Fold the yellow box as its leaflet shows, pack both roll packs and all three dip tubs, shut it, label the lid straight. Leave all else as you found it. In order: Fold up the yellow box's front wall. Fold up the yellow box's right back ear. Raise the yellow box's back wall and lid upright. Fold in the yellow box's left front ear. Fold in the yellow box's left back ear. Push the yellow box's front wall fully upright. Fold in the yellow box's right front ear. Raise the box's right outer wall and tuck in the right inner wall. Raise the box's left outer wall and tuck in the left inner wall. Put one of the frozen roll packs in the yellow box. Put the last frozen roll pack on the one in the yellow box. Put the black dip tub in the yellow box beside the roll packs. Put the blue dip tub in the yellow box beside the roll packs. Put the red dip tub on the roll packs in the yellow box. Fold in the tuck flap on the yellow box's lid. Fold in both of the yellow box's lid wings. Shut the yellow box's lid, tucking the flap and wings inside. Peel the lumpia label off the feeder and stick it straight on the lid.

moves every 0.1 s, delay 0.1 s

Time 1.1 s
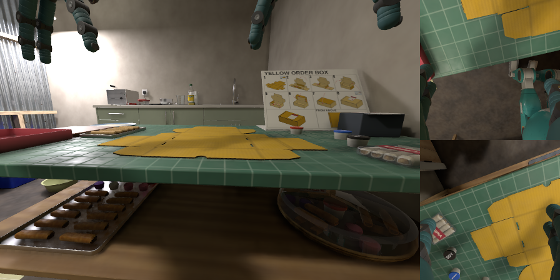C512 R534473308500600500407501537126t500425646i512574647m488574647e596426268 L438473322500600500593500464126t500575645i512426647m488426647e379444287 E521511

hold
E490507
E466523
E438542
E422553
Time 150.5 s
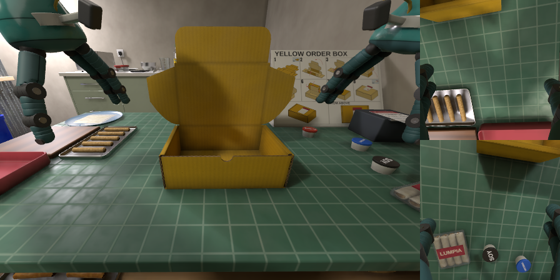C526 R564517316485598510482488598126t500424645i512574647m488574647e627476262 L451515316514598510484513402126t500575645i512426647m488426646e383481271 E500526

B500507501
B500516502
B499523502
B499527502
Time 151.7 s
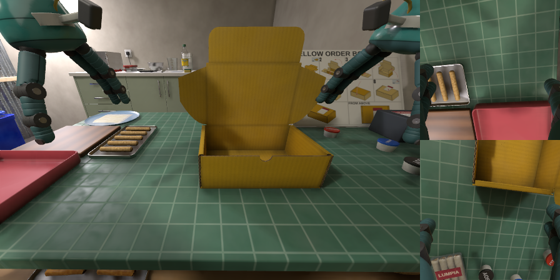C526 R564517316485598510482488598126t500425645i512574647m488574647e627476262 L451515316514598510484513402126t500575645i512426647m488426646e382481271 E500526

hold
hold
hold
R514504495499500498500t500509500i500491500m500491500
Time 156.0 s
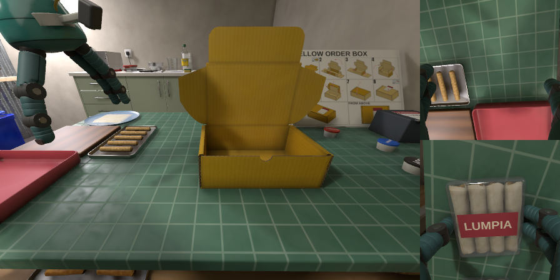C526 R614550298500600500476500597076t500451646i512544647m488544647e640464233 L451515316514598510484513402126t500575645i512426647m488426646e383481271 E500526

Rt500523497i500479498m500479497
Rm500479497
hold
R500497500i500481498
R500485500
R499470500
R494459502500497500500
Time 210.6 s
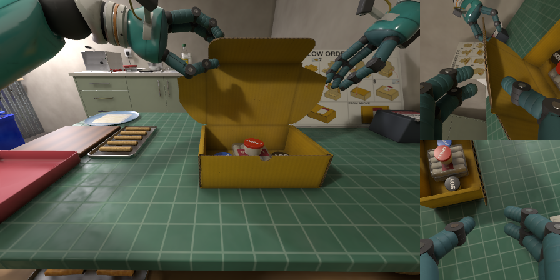C526 R574509347450586512517496598034t500474645i512525647m488525647e623467269 L498492340595520525496585447029t500523645i512475647m488478646e404515270 E500526

L461499500496500499500
L475499500498500499500
L490500500
L498500500
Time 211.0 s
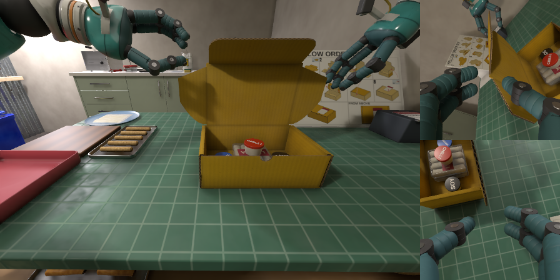C526 R574509347450586512517496598034t500474645i512525647m488525647e623467269 L484491341595520525498581442028t500523645i512478647m488478646e398515266 E500526

hold
hold
L498505502493496505500t500503500i500497500m500497500
L496509505485491510500
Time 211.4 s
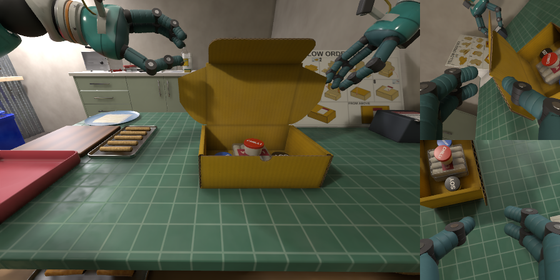C526 R574509347450586512517497598034t500474645i512525647m488525647e623467269 L483492341593524526497578438029t500523645i512478647m488477646e397513266 E500526

L494511506479487513500
L493514507474485516500
L492515509471483518500
L491516510470482519500
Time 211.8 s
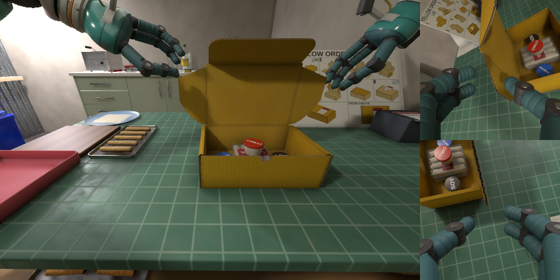C526 R574509347450586512517496598034t500474645i512525647m488525647e623467269 L480499344578555530499549413034t500526646i512475647m488475646e393500273 E500526

R498501501 L491516511470482519500
R496502501 L493515510471482518500
R492503500 L501515508476485515500
R488505499499501500500 L509514506483490510500
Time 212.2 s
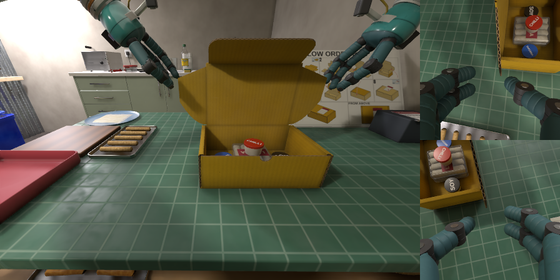C526 R572510347450586512517496599034t500474645i512525647m488525647e623467269 L477507348554582517515510402034t500526646i512475647m488475646e401488284 E500526

R482508500499502500500 L518513503490494505500
R477509500499502500500t500503501i500495500m500495500 L523511501496496502500t500496500i500504500m500504500
R480508500499502501500t500511501i500487500m500487500 L520508500499497501500t500488500i500512500m500512500
R487504500499503501500m500487499 L514505500499497500500t500488500i500512500
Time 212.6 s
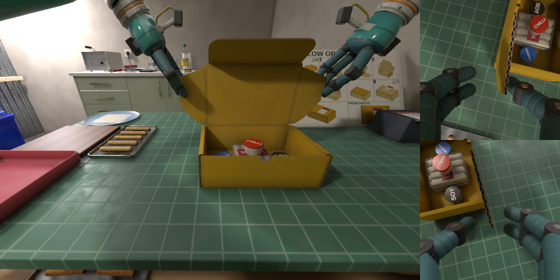C526 R564513347450586512520498598027t500477646i512521647m488521647e621469271 L486512349549586512522501403027t500522646i512478647m488478647e410487289 E500526

R492503500498503500500t500512500i500494500m500493500 L509503500499497499500t500489500i500511500m500511500
R494502500498503500500t500506499i500495499m500495499 L506502501499497499500t500495497i500503498m500503498
R497501500498503501500i500496499 L503501500498497499500t500483492i500514495m500514495
R499501500498503501500t500507497i500492498m500492498 L501501500498497500500t500477488i500518492m500518492
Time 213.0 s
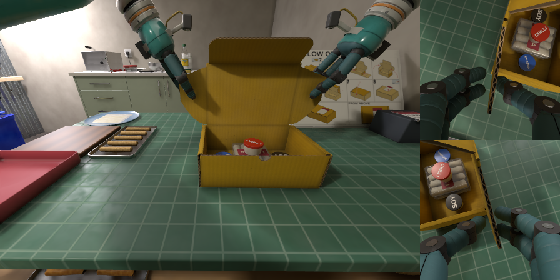C526 R561514347450586511525501597008t500487645i512512647m488512647e620470272 L489513349550586512527498404004t500511643i512489645m488489645e412488289 E500526

R500500500499503500500t500511495i500490496m500490496 L500500500499497500500t500480491i500516494m500515494
R500500500499503500500t500509496 L500500500499497499500t500486493i500509496
R500499500498503501500t500497502i500503502m500501501 L499500501498497499500t500488494i500508496m500511495
R500499500497505501500i500505502 L499500500497495499500t500491495i500507497m500509496
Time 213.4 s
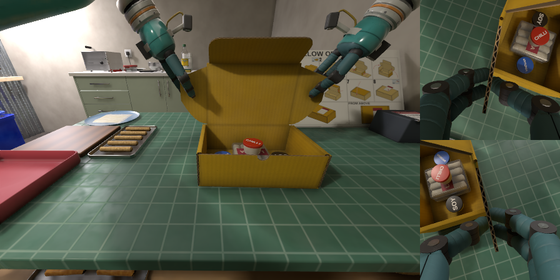C526 R561514347450586512529504596000t500491644i512507645m488509646e620470272 L489513349550586513531496405000t500507643i512493644m488491645e412488289 E500526

R500499497493512502500t500496502i500506502m500502501 L501500497493487499500t500492497i500505498m500508497
R498499493487521503500i500503500e504493496 L502499493488478497500t500493497i500504498m500507497
R497499489482531504500t500499500i500501500e506491494 L503498489482469496500t500494498i500503499m500507498
R495498487478538506500t500501500i500499500m500499499e507491492 L504498487478461495500i500502499
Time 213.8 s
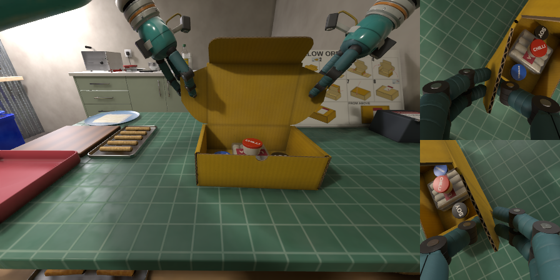C526 R560514344451586512556521580008t500487646i512511646m488513648e622467270 L489512346549586513558478422000t500508644i512494644m488489645e411489289 E500526

R493498487476541507500m500497499 L507498487477458494500t500494497i500500501m500508497
R491498488476542506500 L510498489476458494500t500495498i500498501m500507498
R488499490475542506500m500493498 L512499491476458494500t500496498m500506498
R487499493476540506500t500498499i500504500m500497498 L513500492477460495500t500497498m500504498
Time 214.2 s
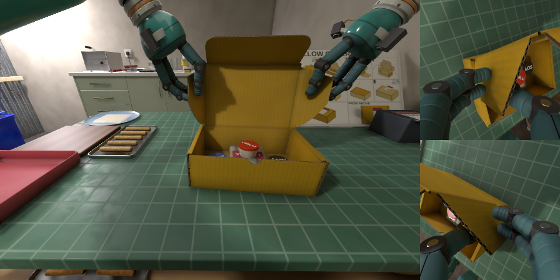C526 R556513339451586512586547519010t500486647i512511647m488516648e624464268 L493512341550586513586453483002t500509644i512493645m488488646e413493288 E500526

R490499495483529505500t500489498i500513500m500506497 L510500495483471496500t500498499i500501500m500502499e506501502
R494499498492515502500t500483498i500516500m500511497 L506499497491485498500t500500499i500501500m500500499
R500499500502497500500t500483498m500512498 L500499499502503500500t500501500i500499500m500499500
R504500501509483498500t500493500m500509499 L496499501510517502500t500502500i500497500m500499500
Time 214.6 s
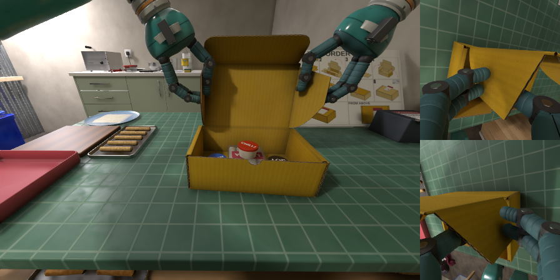C526 R554513338450586512586551493037t500472645i512524647m488526646e624463268 L496511340549586513586450509005t500511644i512492645m488485646e414493289 E500526

R506500501513477497500t500500501m500505499 L494499502512523503500t500504500i500496499m500498499
R507500501514476496500t500503500i500496499m500499500 L493500502513524503500t500513501i500486501m500489500
R509500501514476496500t500509498i500493498m500492500e502499497 L492500501514525503500t500515501i500484501m500485499
R510500500515475496500t500514496i500488497m500486499 L491500499514526503500m500485500
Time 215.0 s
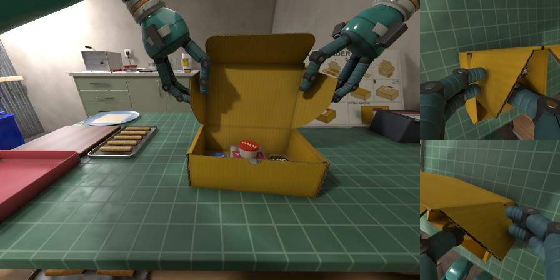C526 R557513338450586512583543534036t500472645i512523646m488528645e624464267 L493511340549586513584457468025t500521645i512481646m488476646e411491288 E500526

R510500499515474497500t500499501i500504501m500500502 L490500498514526503500t500507500i500492500
R510501497514475497500t500495502m500503501 L489501497514524503500i500496500m500499500
R512500495512480497500 L488501495512521503500m500504500
R514501492510483497500 L486501492510518502500m500505500
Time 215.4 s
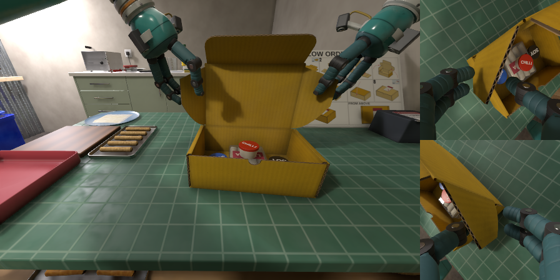C526 R562513337450586512566529569036t500473645i512526647m488526646e626465264 L488512339549586513568471432039t500528645i512474646m488469646e407491286 E500526

R515501491509485497500i500501500 L486500490508515502500
R515501490508486498500 L485501490507513502500
R512501492506489499500 L488501492506511501500
R509501494504492499500 L491501494504508501500
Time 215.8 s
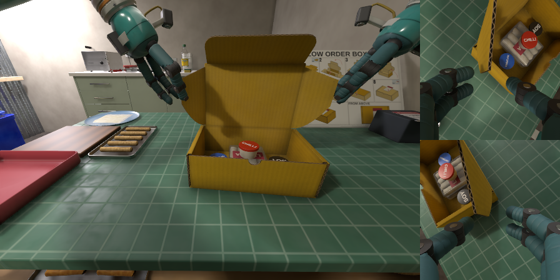C526 R568513333450586512551518584037t500472645i512527647m488527646e630464259 L482512335550586513553482417038t500528645i512473646m488472646e400492282 E500526

R505500497502496499500 L495500497502504501500
hold
R500500500
R500500500500500500500
R500500500501498500500i500499500 L500500501500502500500i500499500
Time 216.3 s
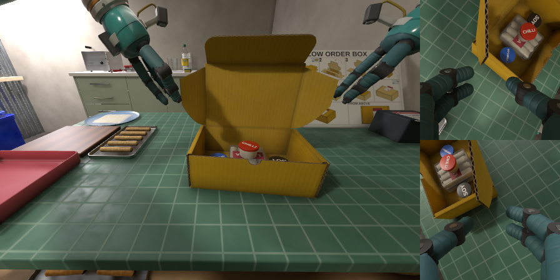C526 R569513332450586512548516586037t500472645i512527647m488527646e630464258 L480512334549586513550484415038t500528645i512473646m488472646e399492281 E500526

R502500503504491501500t500501500m500499500 L498500505503511499500t500497499i500502500m500502500
R503500507508483502500 L495500510506521497500t500499500i500501500
R503499511511477503500 L493499515508530496500t500496500i500502500m500503500
R504499512512476502500e493508512 L492499519509536496500t500493498i500505499m500506499
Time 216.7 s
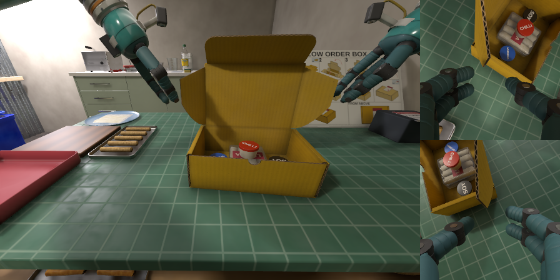C526 R570513334446584510530509595036t500473645i512526647m488526646e629467260 L479512337554584506529489405035t500527645i512474646m488474646e401491283 E500526

R504500512508485501500e494504509 L493499520508531497500t500501501i500500501m500500501
R503500511503494501500 L495499520506521498500t500503501
R501499510 L497499520504511499500m500497501
R500500510 L500501520
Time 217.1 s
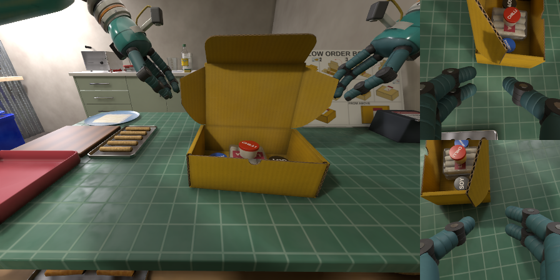C526 R571513339443582507511500599036t500473645i512526647m488526646e626469265 L476511346557582493490499401034t500526645i512475647m488475647e408487288 E500526

R497501509 L504501518i500499500
R493500508 L509500515
R483500506 L518500509
R474500502 L525500502
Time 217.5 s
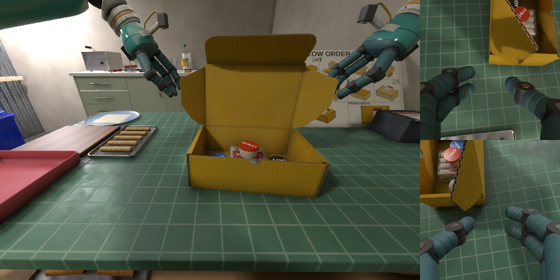C526 R569513343443582507512500599036t500473645i512526647m488526646e623470268 L479511353557582493488500401035t500527646i512474647m488474647e416484292 E500526

R473500496 L525500495
R477499491 L521500490
R477499490t500499500 L520500489
R476500492 L522500490
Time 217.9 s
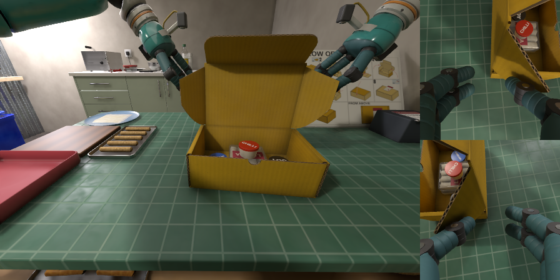C526 R558513341443582507512500599035t500474645i512526647m488526646e622471269 L490511350556582493488500401036t500527646i512474647m488474647e420486293 E500526

R475500496 L524500492
R477500500t500503501i500495500m500497501 L523500495t500496500i500505500m500505500
R482500501t500504500m500496500 L518500497t500495500m500506500
R487500501t500505500i500495500m500495500e496498505 L512500498t500495500i500505500
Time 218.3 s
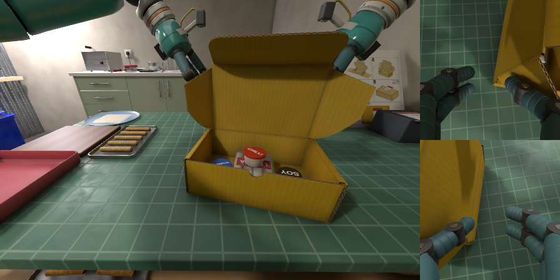C526 R547513340443582507512500599033t500474646i512524647m488525647e619472273 L500511347557582493488500401032t500525646i512476647m488476647e424487294 E500526

R491500501t500506500i500495500m500495500 L509500498t500495500i500506500m500506500
R495500501t500505500i500495500m500495500 L507500499t500495500i500505500m500506500
R497500501t500505500i500495500m500495500 Lt500495500i500506500m500506500
R498500501t500505500i500494500m500495500 L502500501t500495500i500506500m500506500
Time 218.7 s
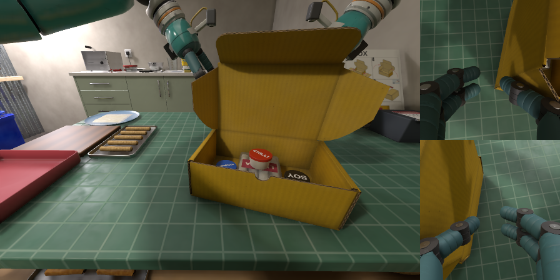C526 R544513340443582507512500599021t500481646i512518647m488519647e618471274 L503511347557582493488500401019t500519646i512482647m488483647e426487294 E500526

R499500501t500505500i500495500m500495500 L502500501t500495500i500506500m500506500
R499500502t500505500i500494500m500495500 Lt500495500i500506500m500506500
Rt500505500i500494500m500495500 L501500501t500495500i500506500m500506500
R500500501t500505500i500494500m500495500 Lt500495500i500506500m500506500
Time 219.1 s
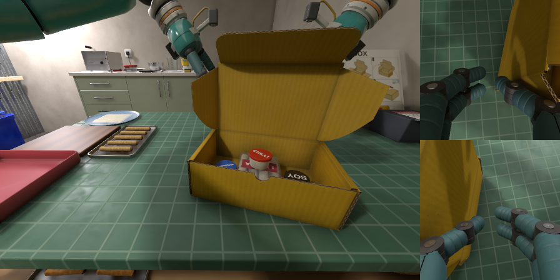C526 R543513341443582507512500599010t500486646i512512647m488514647e618471275 L504511347557582493488500401007t500513645i512489647m488489647e427486295 E500526

R500500501t500505500i500494500m500495500 L501500501t500495500i500506500m500506500
R500500501t500505500i500494500m500495500 Lt500495500m500504499
R500500501t500505500m500495500 L500500502t500497498i500504498m500504498
R500500501t500495500i500506500m500503500 Lt500494497i500506497m500506497
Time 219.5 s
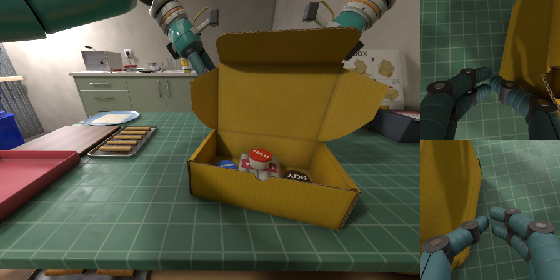C526 R543513341443582507512500599000t500492646i512506647m488508647e617471275 L504511348557582493488500401000t500507646i512495647m488495647e427486295 E500526

R500500501499501500500t500486500i500515500m500513500 L500501501499499500500t500503499i500496499m500496499
R501500501499502500500t500477500i500522500m500522500 L500501500499498500500t500520502i500481502m500481502
R501501500498504500500t500474500i500527500m500526500 L499500500498496500500t500526502i500474502m500467501
R502501499497505500500t500480500i500522500m500521500 L498500500497495500500t500530501i500471501
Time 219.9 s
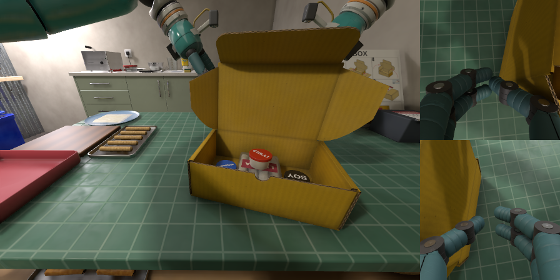C526 R544513341443582507514501599027t500477646i512520647m488521647e617471275 L504511348557582493491498400011t500515646i512487647m488488647e427486295 E500526

R503501498496505501500i500514499 L497501499497495501500t500525498i500479499m500480499
R503501499496504501500 L497501499496495501500t500517498i500488499
R502500499497505500500 L498501499496495500500t500511498
R502500499497505500500 L498501499497495500500e496498499
